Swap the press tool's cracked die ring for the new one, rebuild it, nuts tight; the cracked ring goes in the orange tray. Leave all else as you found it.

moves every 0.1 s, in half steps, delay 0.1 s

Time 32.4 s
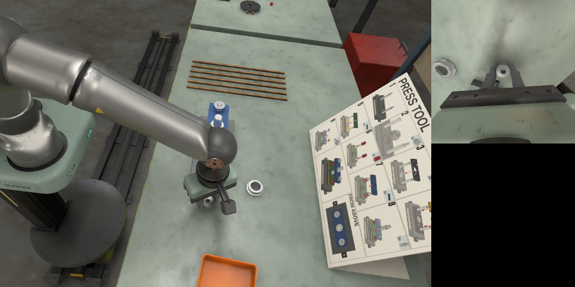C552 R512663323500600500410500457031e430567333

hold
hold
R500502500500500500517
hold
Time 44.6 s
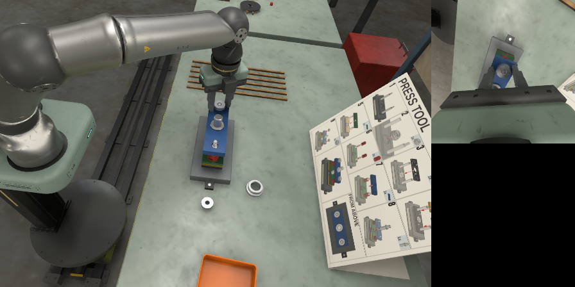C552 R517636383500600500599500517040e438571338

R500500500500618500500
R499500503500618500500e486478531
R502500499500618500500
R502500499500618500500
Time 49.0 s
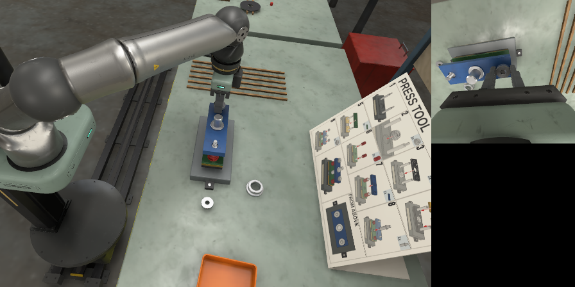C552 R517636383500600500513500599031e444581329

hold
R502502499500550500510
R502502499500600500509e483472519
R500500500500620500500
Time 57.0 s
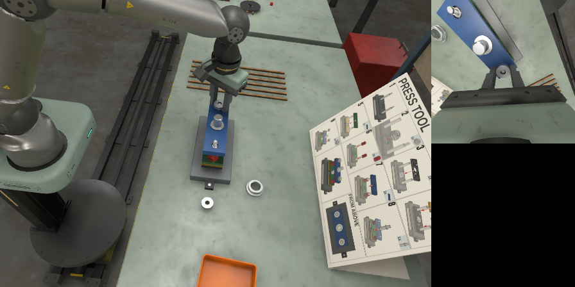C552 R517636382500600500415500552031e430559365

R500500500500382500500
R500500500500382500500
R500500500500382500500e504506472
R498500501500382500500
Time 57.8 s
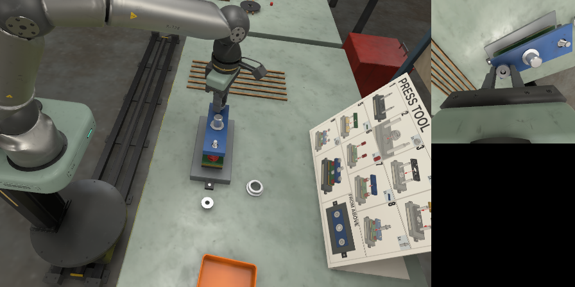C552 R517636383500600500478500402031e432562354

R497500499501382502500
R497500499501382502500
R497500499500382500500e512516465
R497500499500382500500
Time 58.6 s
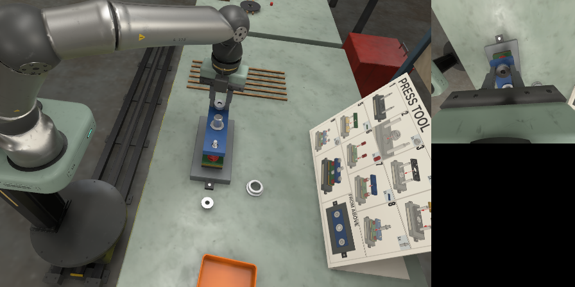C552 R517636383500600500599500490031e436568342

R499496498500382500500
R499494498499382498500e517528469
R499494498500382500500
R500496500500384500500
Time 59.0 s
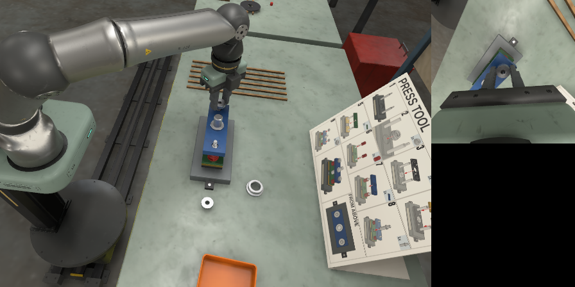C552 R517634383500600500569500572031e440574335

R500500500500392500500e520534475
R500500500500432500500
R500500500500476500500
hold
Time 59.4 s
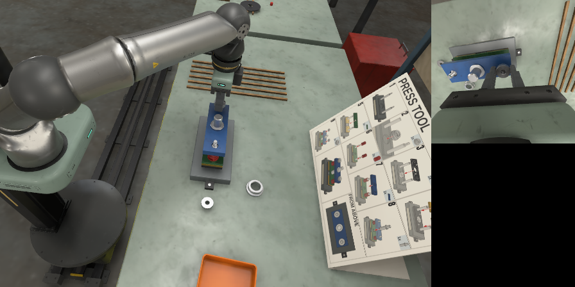C552 R517634382500600500513500599031e444580330

hold
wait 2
R501500502
hold
hold
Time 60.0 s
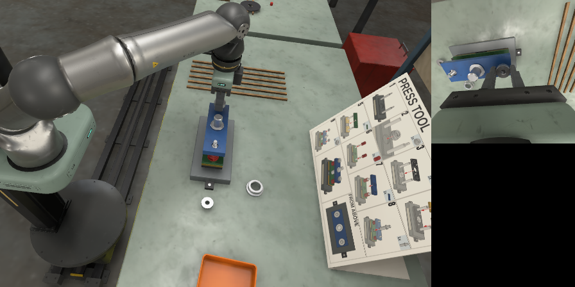C552 R517634383500600500513500599031e444580330

hold
R501482502500512500500
R504466507500526500500
R519472524500552500500
R534492543500578500500
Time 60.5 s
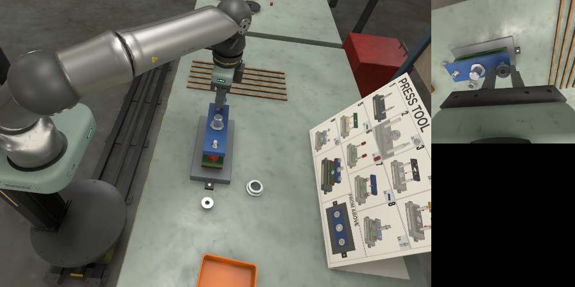C552 R517631383500600500522500597031e443579332

R545522557500588500500e540508560
R548546562500590500500e548522558
R546568554500590500500e545526553
R537578548499590498500e536526546
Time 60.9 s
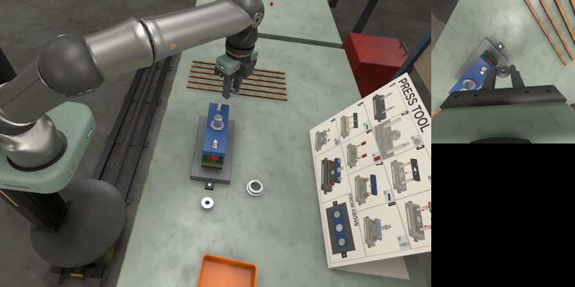C552 R526634394499600500576500565031e451580345

R528586537499588498500
R522592526500584500500
R511584515500558500500
R504570507500528500500
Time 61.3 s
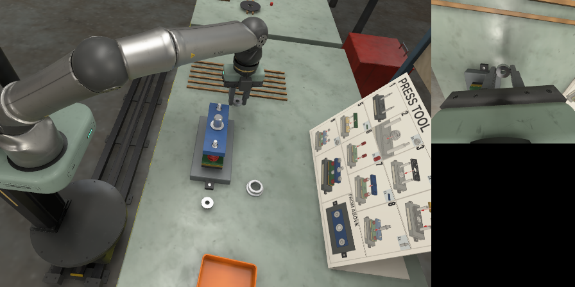C552 R533653403500600500600500504031e458586353

R501546502
R501524502
R500508500
hold
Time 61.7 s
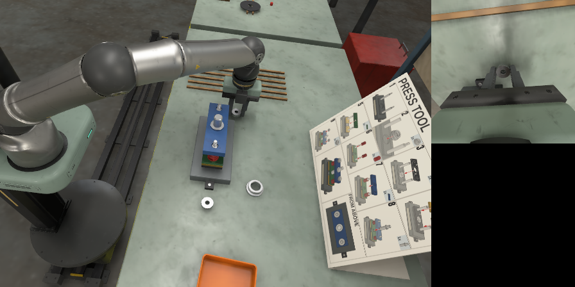C552 R534664404500600500600500491031e461589354

R500500500
hold
R500500500500500500517
hold
hold
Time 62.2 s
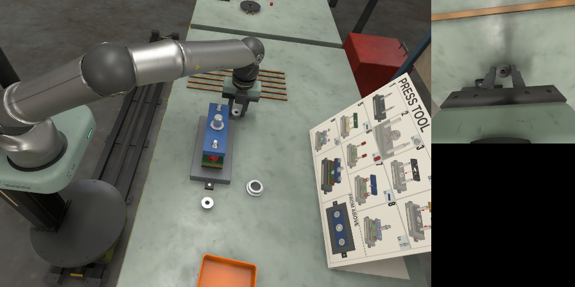C552 R534664404500600500600500492047e461589354

hold
R500498500
R500480500
R499458498
R495432491e483478494
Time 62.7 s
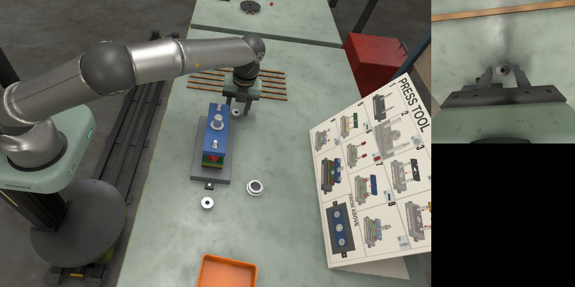C552 R534660404500600500600500492048e459587354

R492414482500500500525e475470489
R485412467e468464484
R479416457500500500500e462462478
R474424443e455462471
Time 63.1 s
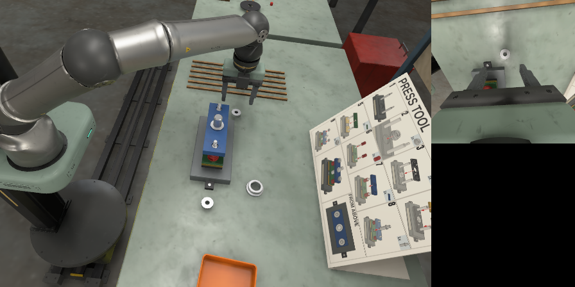C552 R531644399500600500600500492073e455582352

R468434438e451462468
R465444428e448464463
R462454423e445466461
R461470416e442468460
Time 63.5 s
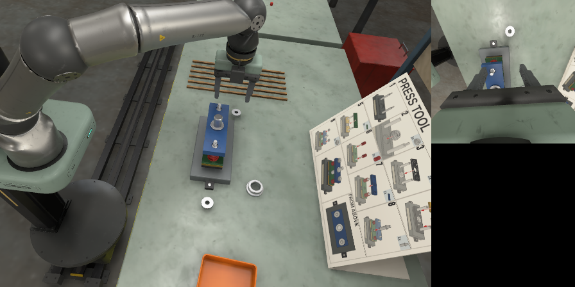C552 R524629384500600500600500492073e444573345

R460486419e445474461
R469512435
R478536455
R489554477
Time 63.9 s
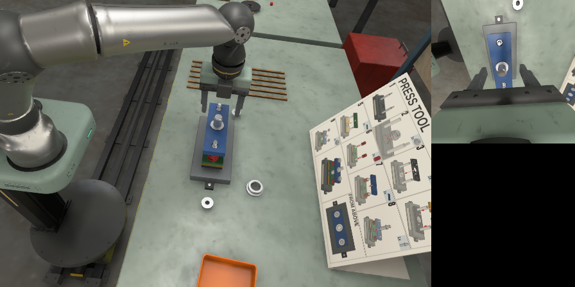C552 R516629368500600500600500492073e433568337

R496556493
R500542500
R500520500
R500506500
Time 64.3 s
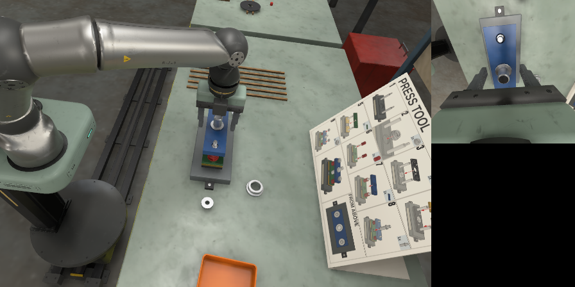C552 R515639366500600500600500492073e432569334

hold
hold
R500500500500500500460
R500500500500500500460
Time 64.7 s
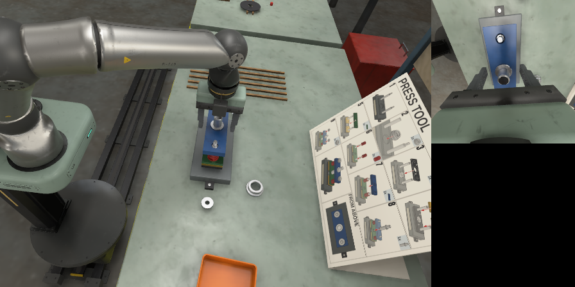C552 R515640366500600500600500492073e432569334

R500500500500500500460
R500500500500500500490
R500500500500500500490
R500500500500500500490
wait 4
R500482500
R500464500
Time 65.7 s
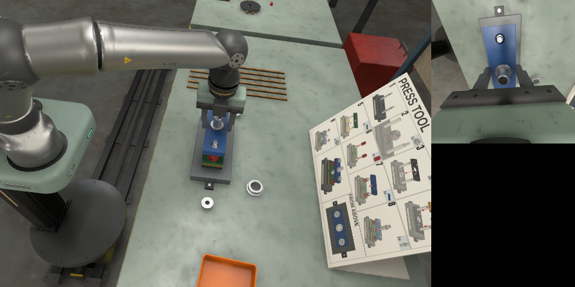C552 R516639366500600500600500492056e432569334

R498436501
R498420504e488486512
R492422514e488486512
R481444527
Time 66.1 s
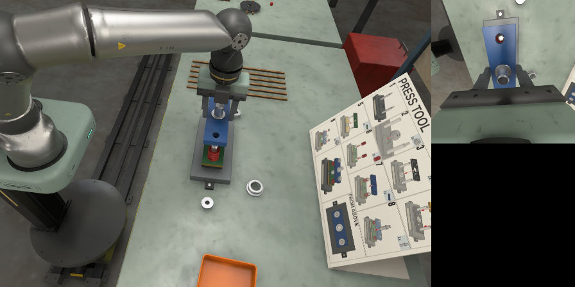C552 R515627367500600500600500492056e431567335

R467478547
R457506562
R452526569
R451536570
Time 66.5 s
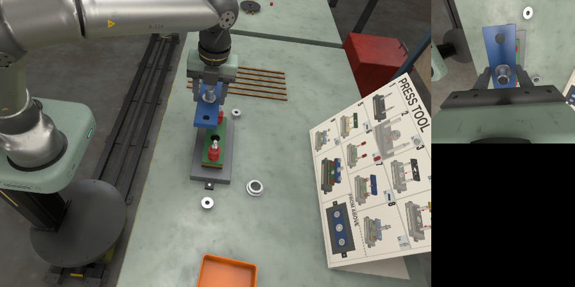C552 R506627380500600500600500492056e425562340

R451546568
R451550568
R455554566
R458556559e511502515
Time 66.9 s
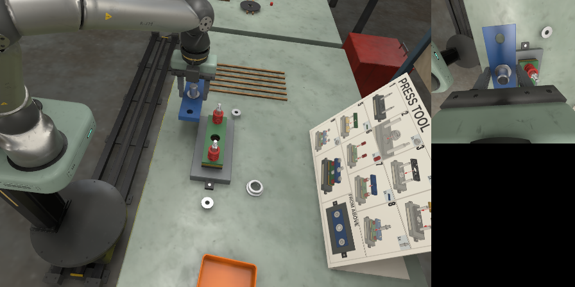C552 R497639393500600500600500491056e424560344

R469550546
R479540531
R488530516
R496524505
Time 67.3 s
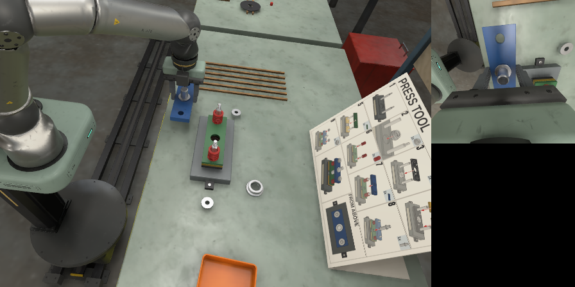C552 R491651403500600500600500492056e427560347

R499522498
R499524498
R500528500
R500526500
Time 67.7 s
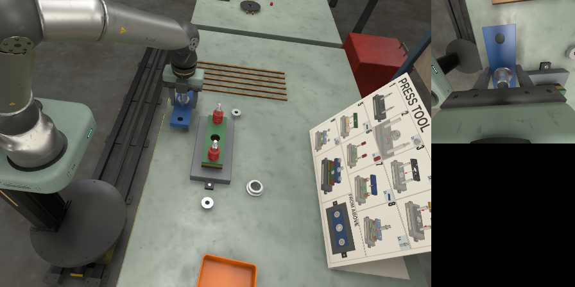C552 R491658403500600500600500492056e430562347

R499518498
R500510500
R500502500
hold
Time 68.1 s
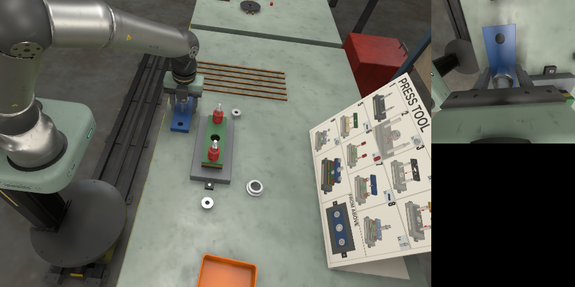C552 R491663403500600500600500492056e432564347

hold
R499500498500500500517
hold
hold
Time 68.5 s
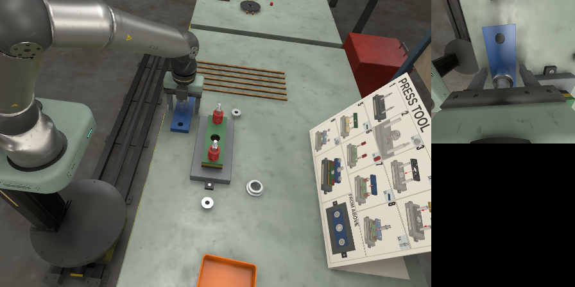C552 R491663403500600500600500492073e433564347

hold
R498486501
R500462500
R500434500e469482499
R500410500e462478502
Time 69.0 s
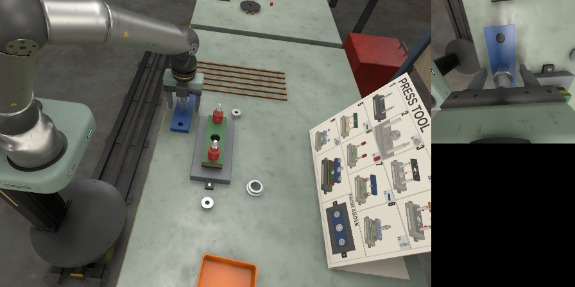C552 R491657403500600500600500492073e429561347

R509398492e464480502
R526402480e478490499
R546418464500500500474e502504492
R564436451
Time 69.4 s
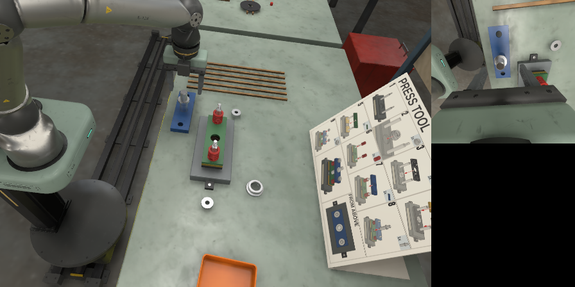C552 R495636400500600500600500492072e424559347

R577460441
R583486436
R573520443
R553556460
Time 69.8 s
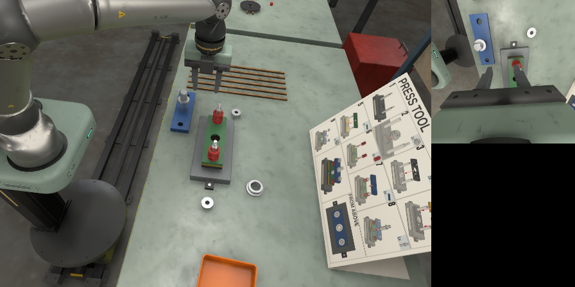C552 R509628388500600501600500492047e431564344

R531578477
R511584491e524524481
R502566499e517518485
R500536500
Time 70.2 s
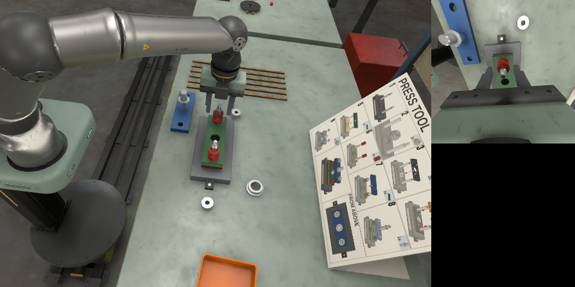C552 R517643383500600500600500492047e439571340

R498512501
hold
hold
R500500500500500500460
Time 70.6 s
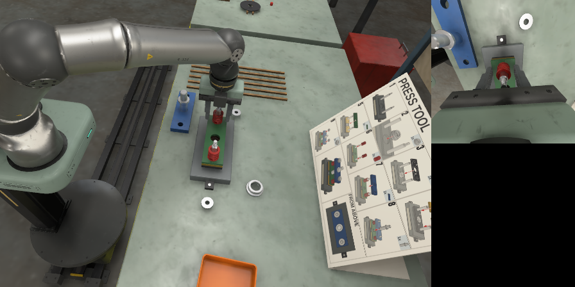C552 R517648383500600500600500492047e439572339

R500500500500500500460
R500500500500500500460
R500500500500500500490
R500500500500500500490
R500500500500500500490
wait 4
R500478500
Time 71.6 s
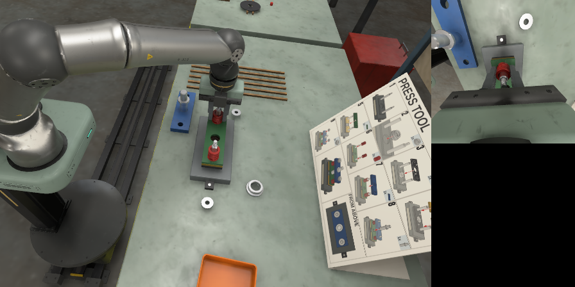C552 R517648383500600500600500491029e440572339

R500456500
R500440500
R500434500
R499426503
